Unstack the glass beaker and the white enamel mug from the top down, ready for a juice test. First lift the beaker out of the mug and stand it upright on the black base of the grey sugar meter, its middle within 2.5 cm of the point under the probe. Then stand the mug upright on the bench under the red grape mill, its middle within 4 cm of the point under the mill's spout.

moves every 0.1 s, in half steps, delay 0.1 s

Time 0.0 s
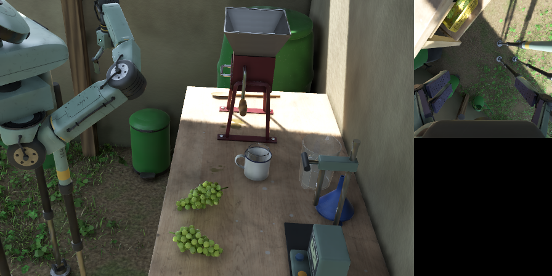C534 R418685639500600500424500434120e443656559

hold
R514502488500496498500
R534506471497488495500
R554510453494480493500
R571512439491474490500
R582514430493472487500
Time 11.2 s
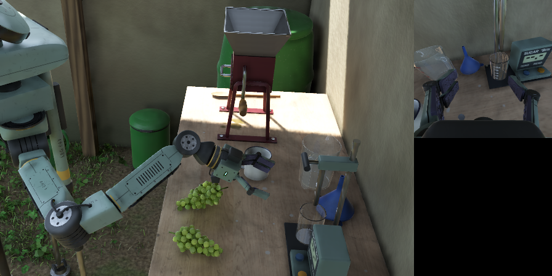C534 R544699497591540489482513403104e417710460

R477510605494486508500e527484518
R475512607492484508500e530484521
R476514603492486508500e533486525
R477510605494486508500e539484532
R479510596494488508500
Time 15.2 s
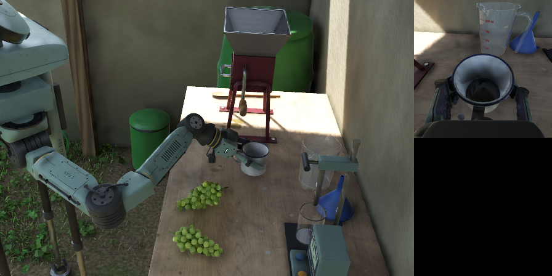C534 R544718549587550504505501400080e437709477

hold
hold
hold
R482500519
R461500543e509506512
R444498564
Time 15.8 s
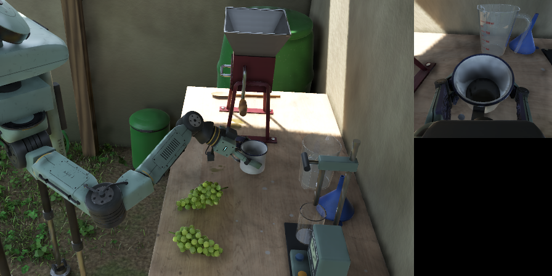C534 R542718552587549504505501400080e438709478

R434500576500502502500
R430500581
R430500581e529494540
R430500581e533496550
R430502583500502500500e535492559
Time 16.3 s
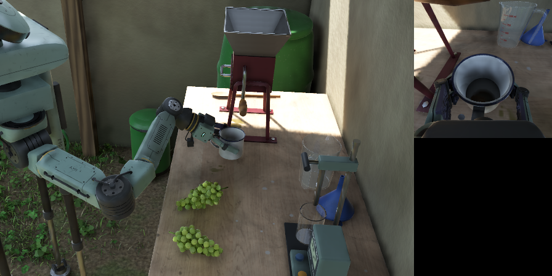C534 R523717573587550504504501400080e445707488

R437500586e538482571
R444498590500502500500
R456504597e533424584
R472502604499502502500e528398596
R487500604e522430606
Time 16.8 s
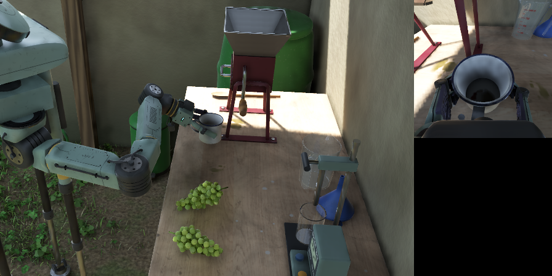C534 R509718596587549502502501400080e453698505

R501500605500502502500
R525504593
R546504577502500500500
R567506555
R582506531
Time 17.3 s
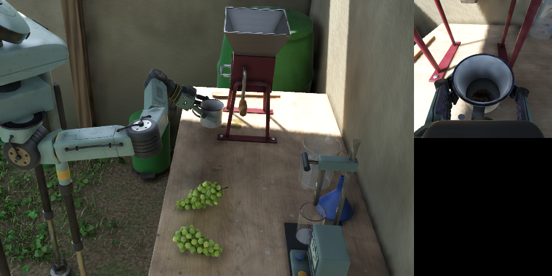C534 R513719622586550499499500400080e458689532

R589506511e502516518
R589504501e502520510
R592506496
R586506497
R571508497
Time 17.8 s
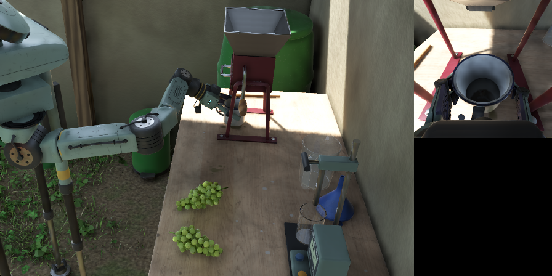C534 R538720626586551500499501400080e458692541

R550508496
R528514495
R514518497
hold
R501504498
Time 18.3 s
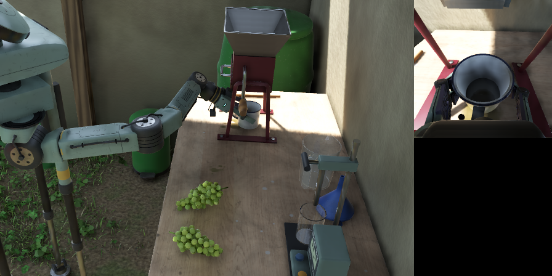C534 R548724626587550500500501400080e459695543

R501502498
hold
R502502500500500500523
hold
hold
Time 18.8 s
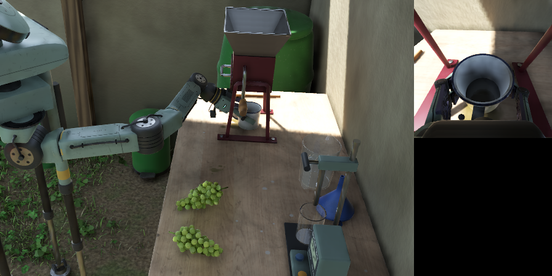C534 R548724626587550500500501400082e459695543

hold
hold
hold
R496500499
R473498499
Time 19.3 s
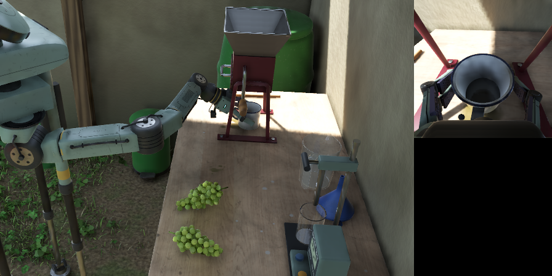C534 R548724626587550500500501400103e459695543

R449496500
R428494499
R416490500
R409482500
R407476500e499488486
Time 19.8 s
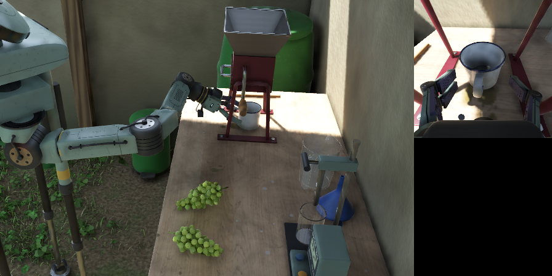C534 R531722626587550501500501400103e458691536

R417474498
R428474499
R449480500
R465486500
R484494500
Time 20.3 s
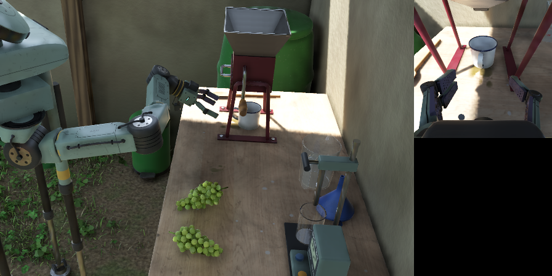C534 R513716626587550501500501400103e458688535

hold
R500500500
hold
hold
hold
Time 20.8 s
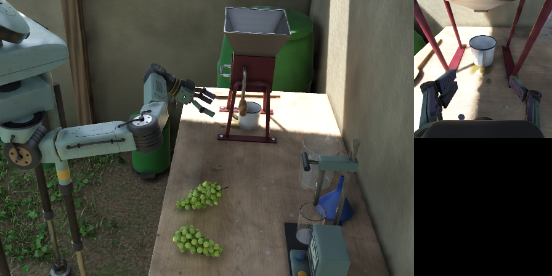C534 R511715626587550500500501400103e458688535

hold
hold
hold
hold
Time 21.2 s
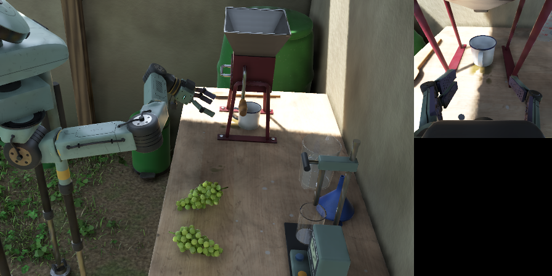C534 R511715626587550500500501400103e458688535

hold
hold
hold
hold
hold
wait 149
done
